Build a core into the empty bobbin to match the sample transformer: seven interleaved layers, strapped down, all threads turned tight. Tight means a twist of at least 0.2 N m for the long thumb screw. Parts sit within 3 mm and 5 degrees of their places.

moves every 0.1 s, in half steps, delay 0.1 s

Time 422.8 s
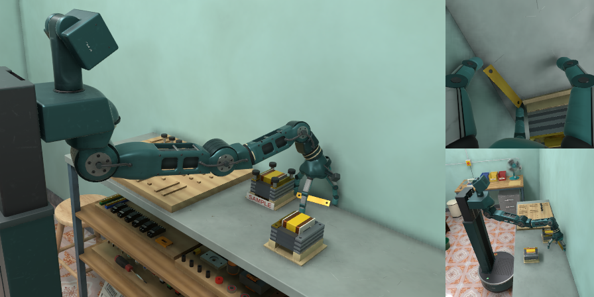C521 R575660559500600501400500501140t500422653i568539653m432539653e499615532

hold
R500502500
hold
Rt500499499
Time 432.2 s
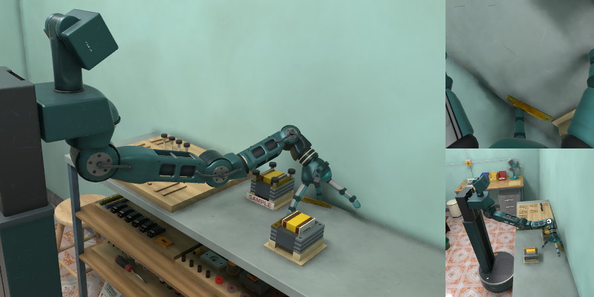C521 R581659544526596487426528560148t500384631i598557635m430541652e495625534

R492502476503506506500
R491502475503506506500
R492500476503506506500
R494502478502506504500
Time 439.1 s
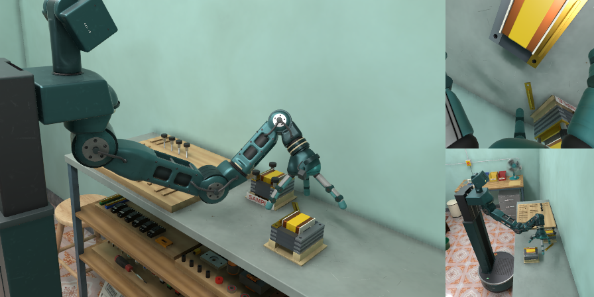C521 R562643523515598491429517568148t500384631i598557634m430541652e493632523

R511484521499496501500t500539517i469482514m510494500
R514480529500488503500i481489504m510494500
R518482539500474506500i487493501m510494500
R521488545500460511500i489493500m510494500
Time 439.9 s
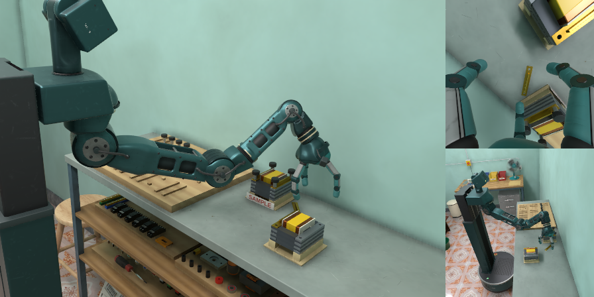C521 R569639537506600495406508534109t500430653i551530652m448530653e498619526

R514502526504460507500t500509500i499499500m501500500
R509502517504474504500t500507500i489494499m511494499
R506500508t500500499i499500500m501500500
Rt500503500
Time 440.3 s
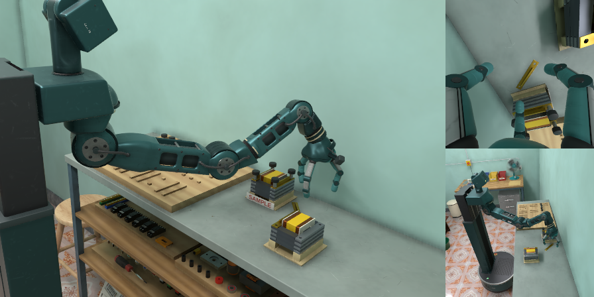C521 R572639543500600499400500504096t500441653i548527653m452528652e500613525

hold
Rt500503500
hold
R499504501
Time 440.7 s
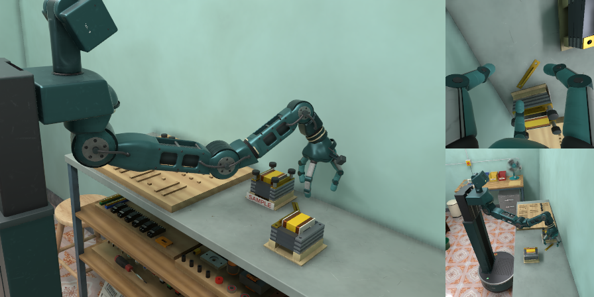C521 R573639543500600500400500503095t500444653i548528653m452528653e500613525

R496510504
R493520510
R491528513
R489532515
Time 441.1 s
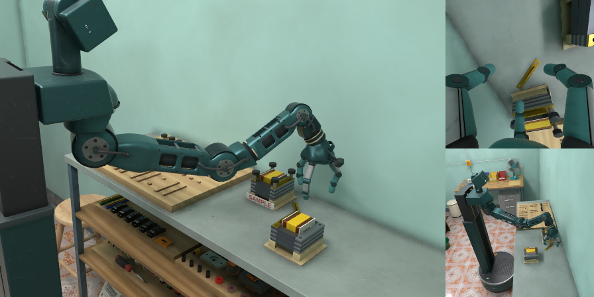C521 R572642545500600500400500502095t500444652i548528653m452528653e499615525

R489532515
R492524512
R496516507
R499506504500498500500
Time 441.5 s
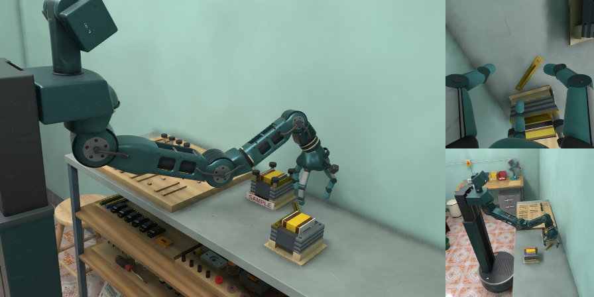C521 R570648547500600500400500503095t500444652i548528653m452528653e497620526

hold
hold
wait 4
R500506500
R500514500
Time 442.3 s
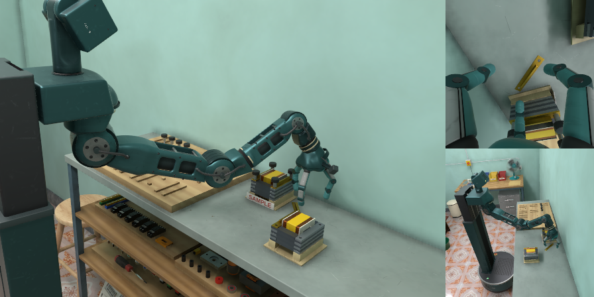C521 R570649548500600500400500502095t500444652i548528653m452528653e497621527

R499524501
R499532504
R499538504
R500538503
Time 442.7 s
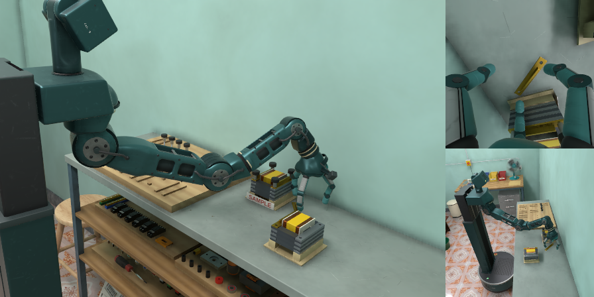C521 R570654548500600500400500502095t500444652i548528653m452528653e496623526

R499532501
R500522500
R500512500
R500506500
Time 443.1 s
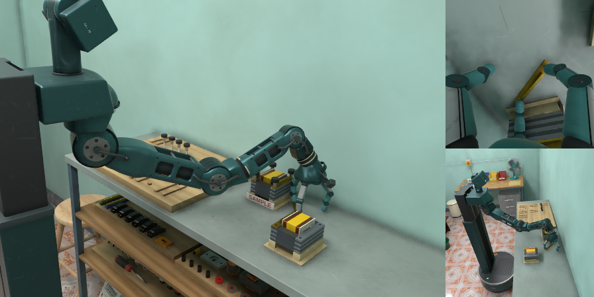C521 R569661548500600500400500502095t500444652i548528653m452528653e495627526

R500504500
hold
Ri501501500
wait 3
Ri501501499m499501500
hold
hold
R500502500
R500500500i500500501
hold
hold
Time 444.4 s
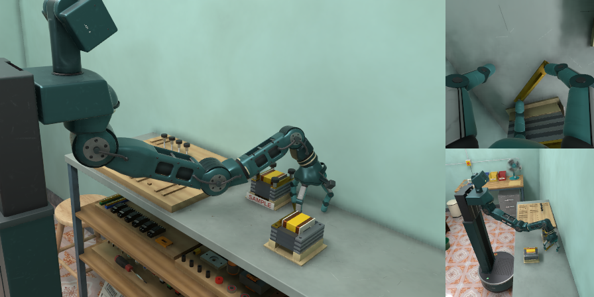C521 R569661548500600500400500502096t500444652i549529652m451528652e495627526

Rt500505500i494497500m505497500
Rt500510500i490494500m509495500
Rt500504500i495497500m505497500
Rt500504500i495497500m505497500
Rt500503500i495497500m505497500
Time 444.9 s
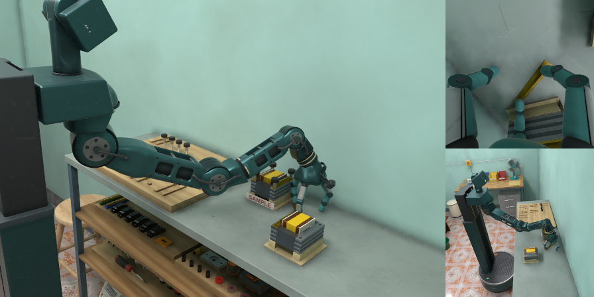C521 R569661548500600500400500502083t500450652i543525653m456525652e494627526

hold
Rt500503500
hold
Ri496498499m505497499
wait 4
R500496500
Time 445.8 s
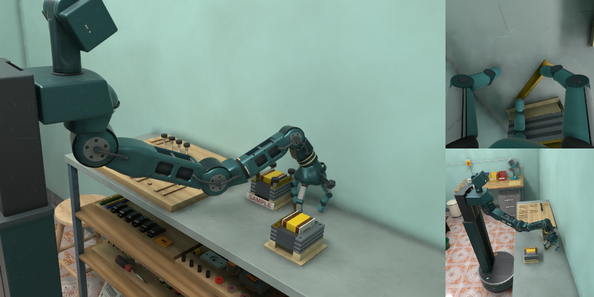C521 R569661548500600500400500502079t500455652i543525652m458524652e494627526

R500492500
R500488500
R500484500
R500486500
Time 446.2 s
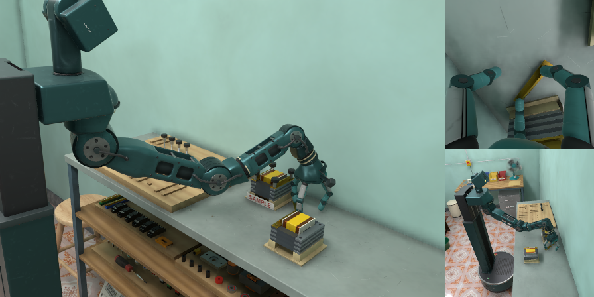C521 R570659548500600500400500502079t500455652i543525652m458524652e495627526

R500490500
hold
hold
R500498500
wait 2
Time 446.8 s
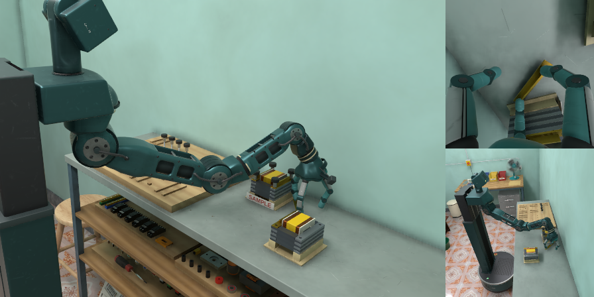C521 R570657548500600500400500502079t500455652i543525652m458524652e495625526

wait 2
R500496500
R501494499
R504488496
R507482493
R508474491
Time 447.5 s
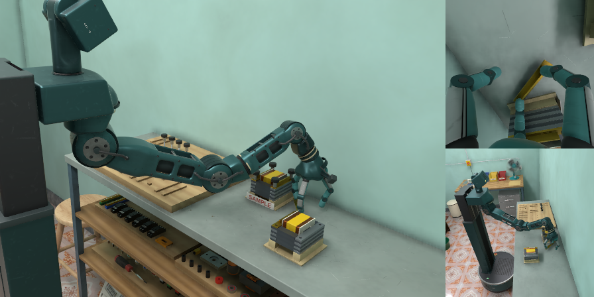C521 R570656548500600500400500502079t500455652i543525652m458524652e496624526

R508468488
R508462486
R505458483
R506452481
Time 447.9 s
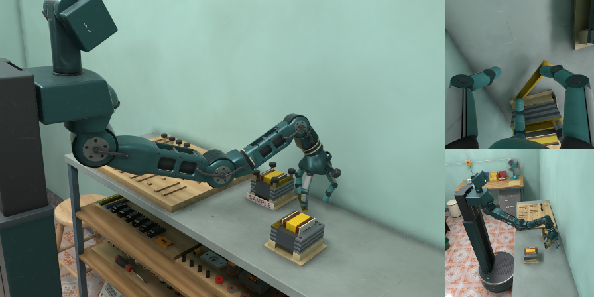C521 R572650546500600500400500502079t500455652i543525652m458524652e498620525

R506450479
R503454476500504500500
R502460472500506500500
R500468465500510500500
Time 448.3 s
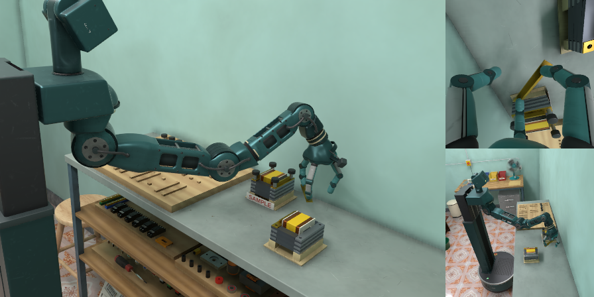C521 R573640541501600500400501503079t500455652i543525652m458524652e500614523

R497476456499514501500
R494486451499518501500
R492494444500522500500
R489498441500524500500
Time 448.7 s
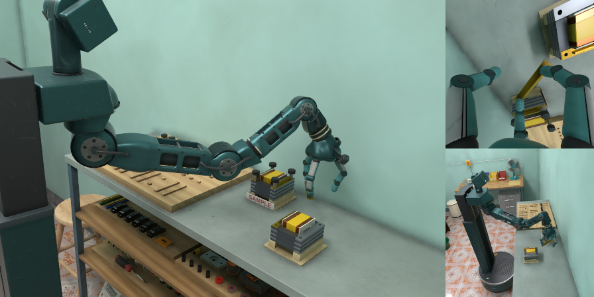C521 R573634532500600500401500513079t500455652i543525652m458524652e502613520

R489500441500524500500
R489500441500524500500
R491500439500524503500
R491500439500524503500
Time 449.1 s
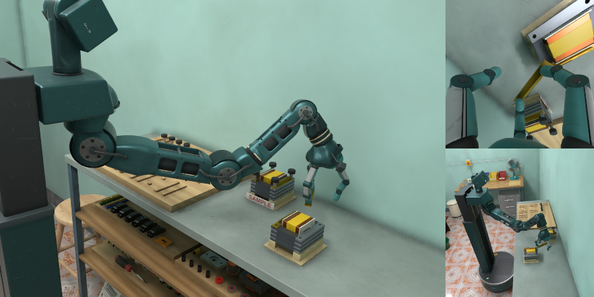C521 R570634520501600500405501530079t500455652i543525652m458524652e502617514

R489498441500524500500
R489500441500524500500
R491500439499524501500
R489500441499524501500
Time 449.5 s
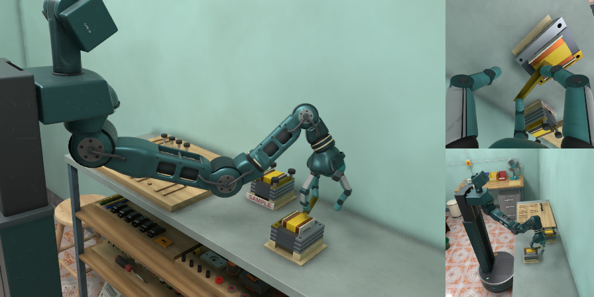C521 R568634507500600501412500547079t500455652i543525652m458524652e502619508

R491500442500524500500
R491500445500522500500
R491500454499520501500
R493502463499516501500
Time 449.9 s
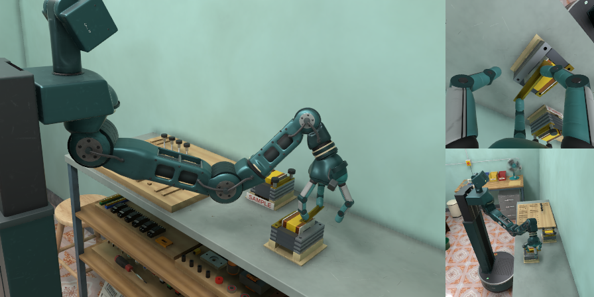C521 R566635494500600501421500561079t500455652i543525652m458524652e503620502

R495502473500510500500
R497504483500506500500
R498502493
hold
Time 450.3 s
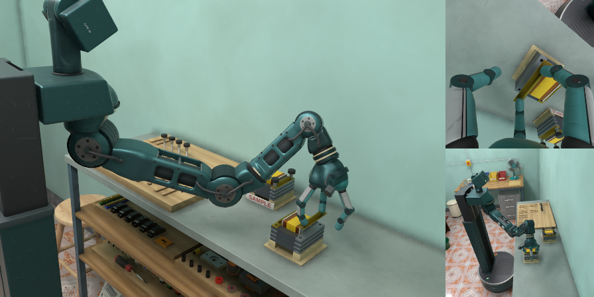C521 R565635488500600500427500568079t500455652i543525652m458524652e502621499

R500500500
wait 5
R500502500
R500508500
R499516499
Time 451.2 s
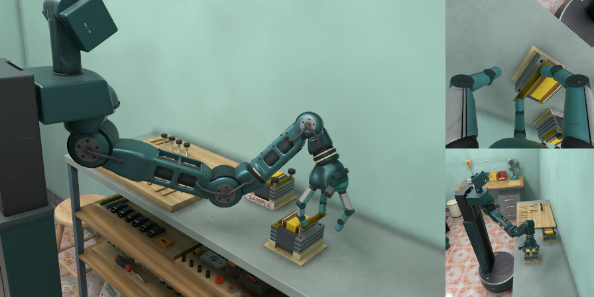C521 R565636488500600500427500568079t500455652i543525652m458524652e502621499

R499520499
R500522500
R499522501
R497518503
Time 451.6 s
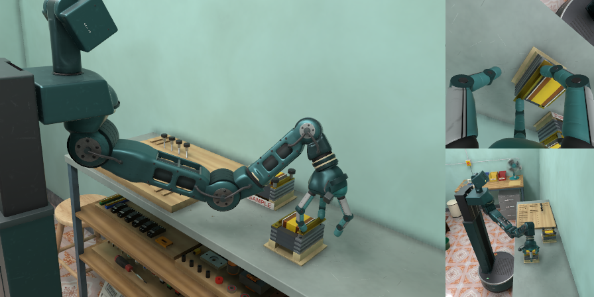C521 R565640487500600500427500568079t500455652i543525652m458524652e501624499

R497512503
R499506501
hold
hold
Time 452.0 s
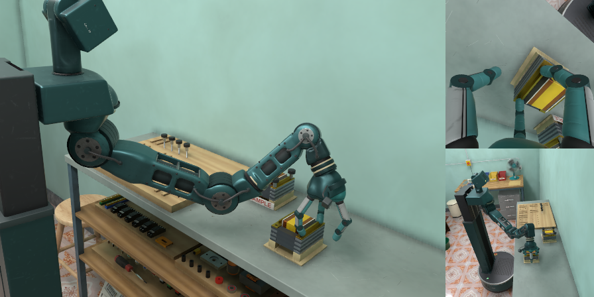C521 R565643488500600500427500568079t500455652i543525652m458524652e500626499

hold
Rt500499500m503498500
Rt500496500i499500500m501500500
Rt500493500i502501500m497502500
Rt500493500i503502500m497502500
Ri503502500m497502500
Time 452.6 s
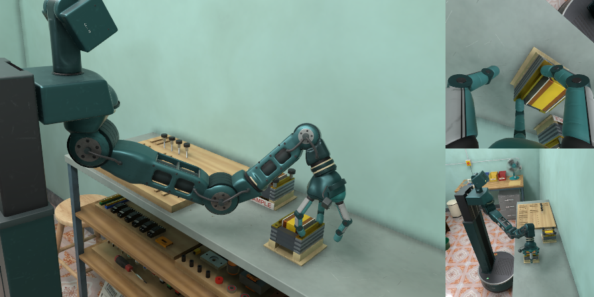C521 R565643488500600500427500568084t500450652i544525652m456525652e500626499

hold
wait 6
R500494500
R500488500
R500478500
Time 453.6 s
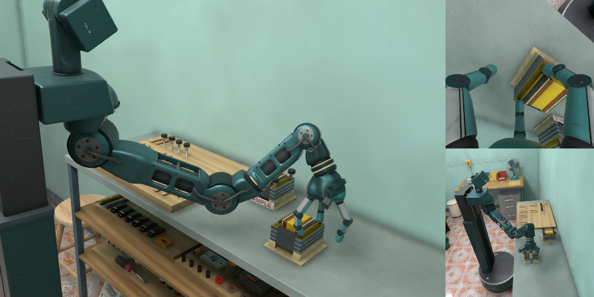C521 R565642488500600500427500568090t500447652i546527652m454527652e501626499

R500470500
R500470500
R500476500
R500486500
